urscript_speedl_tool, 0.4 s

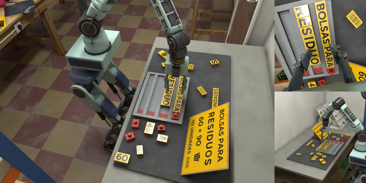R 119 777 686, 0 100 0, 98 0 -20, 60. Base. Camera 869, -6 75 66, 100 8 0

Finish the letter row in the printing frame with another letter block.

speedl(in_tool([0.232, 0.166, 0.003, 0.01, -0.02, -0.34]), a=5)
rq_move(145)
set_base([0.000, 0.000, 0.000])
